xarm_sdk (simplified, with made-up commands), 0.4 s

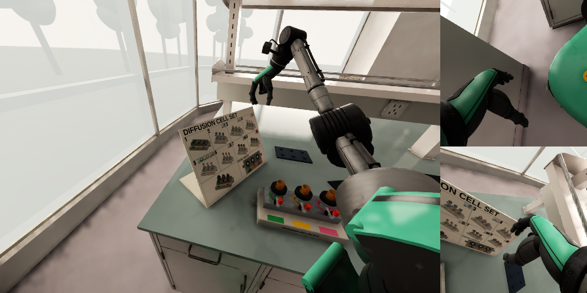R 548 -523 1172, -21 -3 -98, 97 7 -22, 54, tips 15 13 125, 24 81 126, 7 81 126, -10 41 66, -21 39 59. L 131 312 419, -13 16 -98, -99 7 14, 96, tips 15 12 123, 21 -106 124, 4 -106 125, -13 -107 122, -28 -104 102. Base. Head -32 28. Camera 124 -48 1338, 70 -47 -55, -53 -85 5
right.set_servo_cartesian([547.7, -522.9, 1171.6, -167.5, 0.8, 94.5])
right.set_gripper_position(476)
right.move_thumb(14.9, 12.5, 124.7)
right.move_index(23.6, 81.2, 125.7)
right.move_middle(6.6, 81.3, 125.6)
right.move_ring(-10.2, 40.7, 65.6)
right.move_little(-21.2, 38.6, 59.2)
left.set_servo_cartesian([131.0, 312.4, 418.7, 171.7, 8.7, -95.1])
left.set_gripper_position(850)
left.move_thumb(15.0, 12.0, 123.1)
left.move_index(21.1, -105.7, 124.2)
left.move_middle(4.0, -106.2, 125.3)
left.move_ring(-12.5, -106.9, 121.5)
left.move_little(-28.1, -104.4, 102.2)
base.move(0.0, 0.0, 0.0)
head.move(-32.0, 28.1)

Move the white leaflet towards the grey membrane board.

right.set_servo_cartesian([549.8, -509.6, 1179.1, -165.7, 1.1, 95.6])
right.set_gripper_position(449)
right.move_thumb(14.9, 14.2, 124.3)
right.move_index(23.6, 79.3, 125.4)
right.move_middle(6.0, 79.9, 125.3)
right.move_ring(-10.3, 40.7, 64.9)
right.move_little(-21.0, 38.6, 58.4)
left.set_servo_cartesian([131.1, 312.5, 418.6, 171.7, 8.7, -95.1])
